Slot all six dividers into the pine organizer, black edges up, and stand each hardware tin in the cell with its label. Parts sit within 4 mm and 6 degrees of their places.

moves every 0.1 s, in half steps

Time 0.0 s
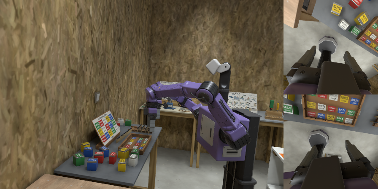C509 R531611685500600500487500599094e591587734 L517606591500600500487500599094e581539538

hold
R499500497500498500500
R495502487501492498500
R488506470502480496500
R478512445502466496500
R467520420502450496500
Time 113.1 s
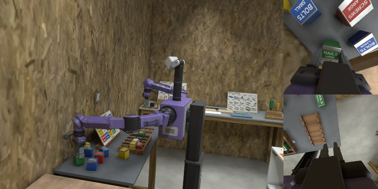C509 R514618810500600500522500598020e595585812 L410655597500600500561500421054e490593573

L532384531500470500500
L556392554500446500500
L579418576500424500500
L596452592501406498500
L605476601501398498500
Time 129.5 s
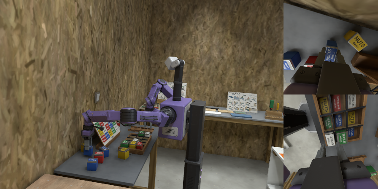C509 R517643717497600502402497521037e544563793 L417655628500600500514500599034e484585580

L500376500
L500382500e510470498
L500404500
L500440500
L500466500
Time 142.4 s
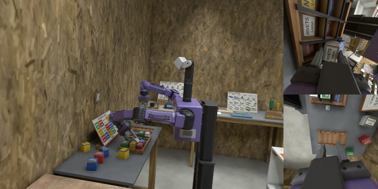C509 R506618768500600499400500494037e576586808 L491654674569571487569429484048e501591617

hold
hold
L497494501
L492482503501500503500
L488468503502500510500
L488452503504500520500
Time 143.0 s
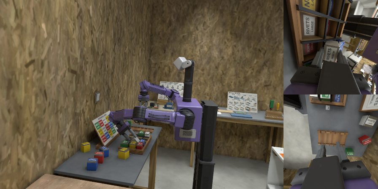C509 R505618768500600499400500494037e576586808 L490652674569571487570430485044e501590617

L491448500505500531500e506452461
L497448501508500539500e508452446
L501458498508500544500
L507470499510502545500
L510480498510502545500
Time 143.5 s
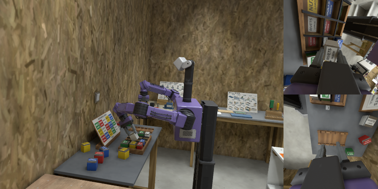C509 R505618768500600499400500494037e576586808 L489644674549587490585450482044e502580607

L513486500511502547500
L514488498511500547500e516474443
L514490498509500546500
L515494496510500545500
L518504495508500544500
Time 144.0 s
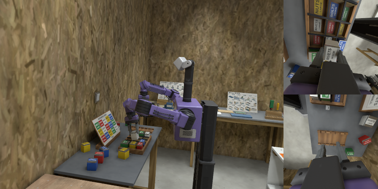C509 R506618768500600499400500494037e576586808 L492642674519598496596481479044e506575597

L517516497507500537500
L514526498505500527500
L510528498504500515500
L505520498
L501512498
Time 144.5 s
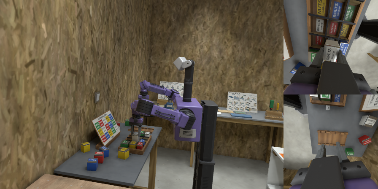C509 R506618768500600499400500494037e576586808 L494646673501600500598499479044e507574592

hold
hold
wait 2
L500500500499500502500
L500502500e498508499
L500506500502500501500
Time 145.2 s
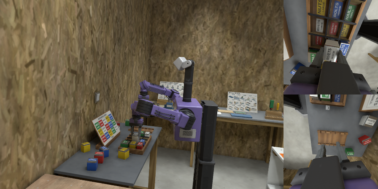C509 R505618768500600499400500494037e576586808 L494647673501600500598499479044e507574592

L500510500
L500514500
L500514500
L500514500
L500514500
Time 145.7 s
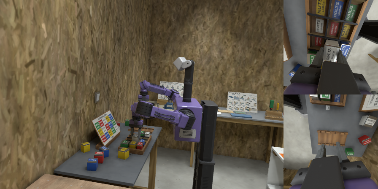C509 R505618768500600499400500494037e576586808 L494649673500600501598500479044e507577592

L500514500
L500516500501502498500
L500516500
L500514500
L500514500500500500500
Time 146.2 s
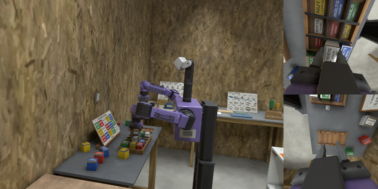C509 R505618768500600499400500494037e576586808 L494652673501600501598499478044e506578592

L500514500500500500508
L500514500
L500514500
L500516500
L500514500
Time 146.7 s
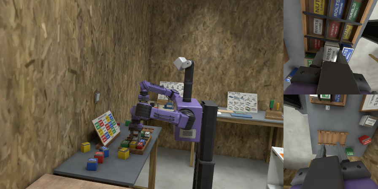C509 R505618768500600499400500494037e576586808 L494656673501600501598499478045e505580593

L500514500
L500510500
hold
hold
hold
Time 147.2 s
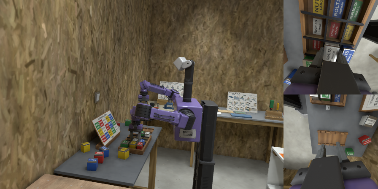C509 R506618768500600499400500494037e576586808 L494657674501600501598499478045e505580593

hold
L500502500498500499510
hold
L500498500
L503490499500500500500
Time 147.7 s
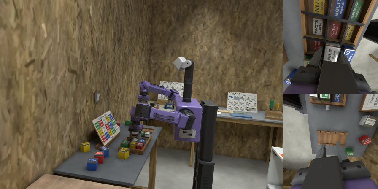C509 R505618768500600499400500494037e576586808 L494657674501600500598499478054e505580593

L505480498e503496495
L505470498500500500492
L503464499
L500460500
L486466491500504500500
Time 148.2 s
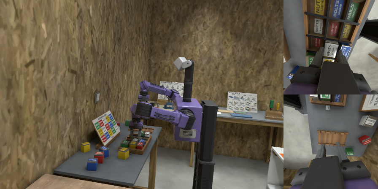C509 R505618768500600499400500494037e576586808 L494651673501600500598499478046e506578592

L467478476500512500500
L439492451500524500500e508522460
L410502424500536500500e512536448
L385506403500544500529e514542442
L371508390499550502500e515546445
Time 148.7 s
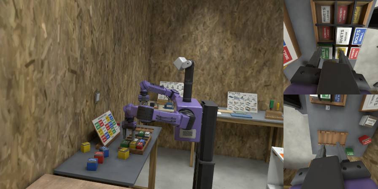C509 R506618768500600499400500494037e576586808 L479650662501600500591499460072e508581585

L364508386499552502500
L363510383499554502500
L364510386499554502500
L369508389499552502500e499536493
L385508403498546504500
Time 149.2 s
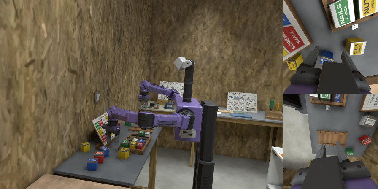C509 R505618768500600499400500494037e576586808 L453652640501600500571499430075e510589579

L408506423498536504500
L438504448498524504500
L467502471499514502500
hold
hold
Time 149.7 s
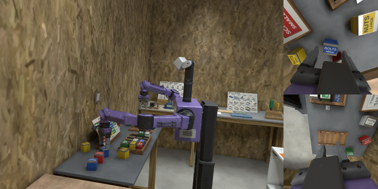C509 R505618768500600499400500494037e576586808 L443652632501600500561499421075e509592580

hold
hold
L500522500
L502544501
L502550501
L500538500
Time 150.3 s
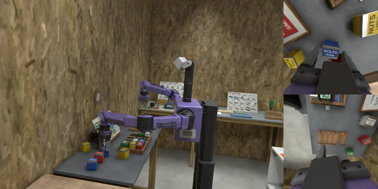C509 R505618768500600499400500494037e576586808 L443658632500600499561499421075e509594580

L500520500
L500508500502498501471
hold
hold
L501500498500500500500
L500496500
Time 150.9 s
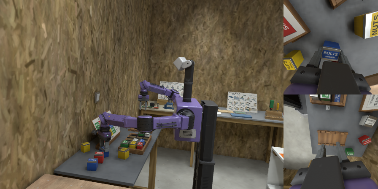C509 R506618768500600499400500494037e576586808 L443660632500600500561500421054e509595580

L502476501e501496498
L503446504500498500500e500480500
L514410518500486500500e503464499
L527386535500470500500
L549394564500446500500
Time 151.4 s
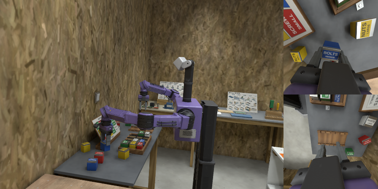C509 R505618768500600500400500494037e576586808 L445647634500600500568500427054e509590579

L569418588500424500500
L584452607498406499500e497440530
L591476615499396497500
L596492619501392498500
L598498620501392498500
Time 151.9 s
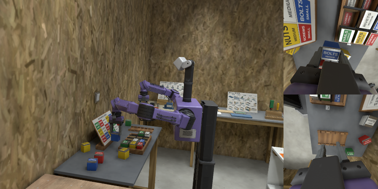C509 R505618768500600499400500494037e576586808 L460638653500600500597500474054e509578585

L599500623500392500500e494442568
L600500621500392500500e496442578
L597500622500392500500e501440587
L597498622501392498500e507438596
L595498621501392498500e514436604
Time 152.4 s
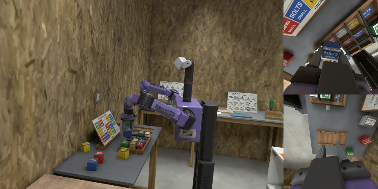C509 R505618768500600500400500494037e576586808 L480639679500600499585500552054e508566600

L596500619500392500500e522440612
L594502618500392500500e529444616
L591506615502398501500e533452616
L578516597502414501500
L560528573502434501500
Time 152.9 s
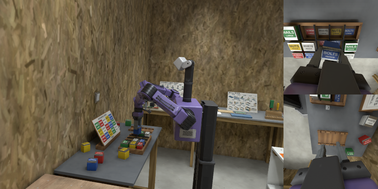C509 R506618768500600499400500494037e576586808 L498640701500600499534501594054e514555622

L537538544502458501500
L518542522
L505534507
L501522503
hold
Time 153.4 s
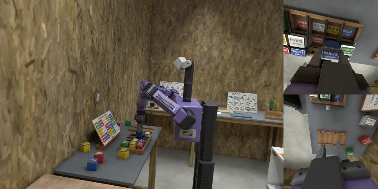C509 R505618768500600499400500494037e576586808 L501646705500600500521500598054e515555630

hold
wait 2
L501504498
L501510498501500498500
L501522498
L501532498e489520504
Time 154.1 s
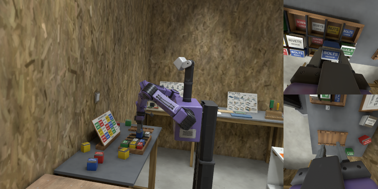C509 R506618768500600499400500494037e576586808 L501648705500600500521500598054e515556630

L499538497e488522506
L501538498500500500508e490520506
L500534500e492516507
L500530500
L500522500
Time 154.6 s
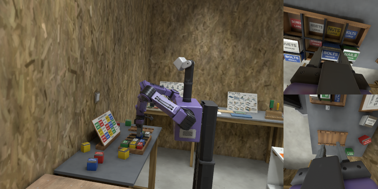C509 R505618768500600499400500494037e576586808 L501655704500600500521500598055e513560632

L500516500
hold
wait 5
L503502499
hold
hold
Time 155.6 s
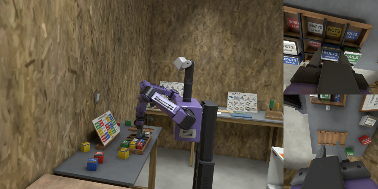C509 R506618768500600499400500494037e576586808 L501658705500600500521500598055e513561633

hold
L500498500
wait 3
L500500500500500500510
hold
hold
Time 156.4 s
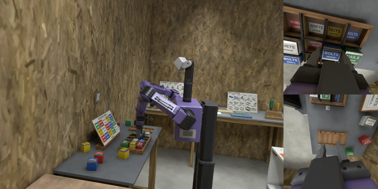C509 R505618767500600500400500494037e576586808 L501657704500600500521500598064e513561632

L503496504
L505488504
L505478504500500500492
L503470504
L502462501
